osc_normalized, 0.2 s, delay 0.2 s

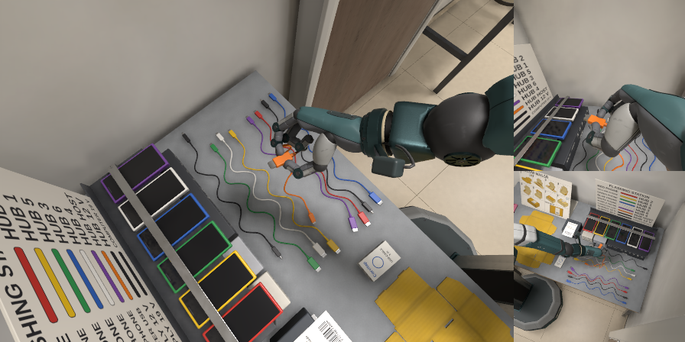R 571 389 309, 11 70 -71, 99 -16 0, 5, tips 20 32 107, 18 58 109, 6 45 62. Base. Camera 468 499 719, 27 -16 -95, -64 -77 -5

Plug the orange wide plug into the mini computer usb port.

[0.121, 0.050, -0.155, -0.003, 0.004, -0.009, 1.00, 0.000, 0.000, 0.000, 0.000, 0.000, 0.000, 0.000, 0.000, 0.000, 0.000, 0.000, 0.000]
